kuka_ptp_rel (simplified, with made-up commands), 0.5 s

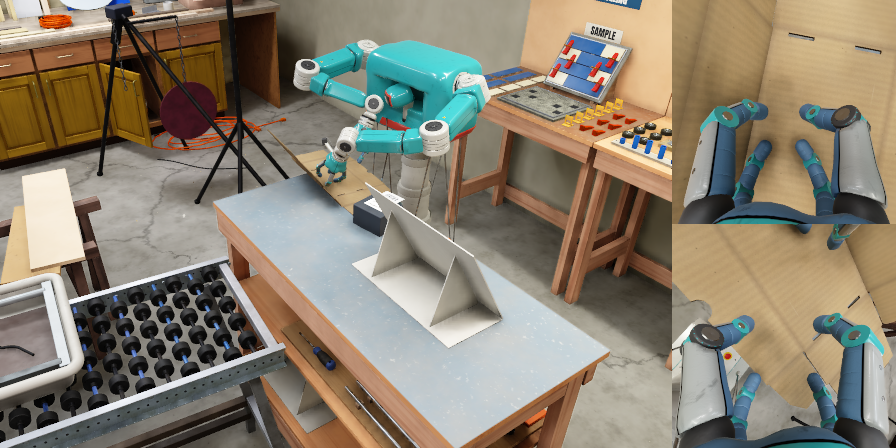R joints 88 23 -92 127 -129 94 37, 342 -32 38, 52 0 -85, -2 -100 -1, 79, tips 0 -46 123, 46 0 123, 0 47 123, -46 0 123. L joints 74 34 -73 80 -83 58 -82, 502 18 24, -1 -50 -87, -73 -59 35, 44, tips 0 29 123, 30 0 123, 0 -28 122, -27 0 123. Torso joints 440. Base. Camera 1765 1507 1067, -55 -63 -54, -75 66 0

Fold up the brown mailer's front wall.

R: PTP_REL {A1 -0.47, A2 -4.73, A3 1.46, A4 -3.66, A5 2.73, A6 4.36, A7 5.39}
L: PTP_REL {A1 -0.21, A2 -0.19, A3 -0.03, A4 -0.49, A5 0.04, A6 -0.07, A7 -0.45}
L: GRIP(68.1)
L: SET_middle({middle_x 0.0, middle_y -2.6, middle_z 0.2})
L: SET_ring({ring_x -2.5, ring_y 0.0, ring_z -0.8})
